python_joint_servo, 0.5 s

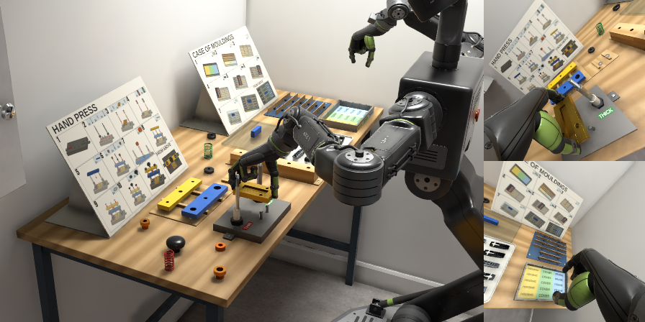R joints 117 98 -84 129 79 -93 48, 343 -419 232, 0 1 -100, 94 -35 0, 27, tips 15 18 125, 15 75 126, 7 44 74, -10 40 66, -21 39 60. L joints 75 88 -77 139 55 -71 56, 377 324 92, 0 9 -100, -100 -1 0, 90, tips 15 4 124, 24 -101 125, 6 -101 125, -10 -43 56, -22 -42 51. Torso joints 340. Base. Camera -184 1580 828, 39 -81 -43, -90 -44 2
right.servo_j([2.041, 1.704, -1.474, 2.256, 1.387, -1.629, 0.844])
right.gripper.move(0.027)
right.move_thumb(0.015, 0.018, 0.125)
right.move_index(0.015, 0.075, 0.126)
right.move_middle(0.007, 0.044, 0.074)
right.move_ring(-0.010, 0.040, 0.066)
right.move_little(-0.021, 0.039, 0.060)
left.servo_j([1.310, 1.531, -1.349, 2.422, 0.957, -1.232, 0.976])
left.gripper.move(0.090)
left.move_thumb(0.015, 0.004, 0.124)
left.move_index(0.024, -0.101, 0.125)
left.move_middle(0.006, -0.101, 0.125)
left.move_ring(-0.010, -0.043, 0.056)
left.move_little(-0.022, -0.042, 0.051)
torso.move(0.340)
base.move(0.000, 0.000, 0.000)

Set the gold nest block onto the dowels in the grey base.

right.move_thumb(0.016, 0.018, 0.125)
right.move_index(0.015, 0.076, 0.126)
right.move_middle(0.006, 0.044, 0.074)
right.move_ring(-0.010, 0.040, 0.065)
right.move_little(-0.021, 0.039, 0.059)
left.servo_j([1.243, 1.520, -1.395, 2.417, 0.847, -1.176, 1.029])
left.gripper.move(0.075)
left.move_thumb(0.017, -0.040, 0.121)
left.move_index(0.022, -0.076, 0.127)
left.move_middle(0.006, -0.080, 0.124)
left.move_ring(-0.010, -0.044, 0.056)
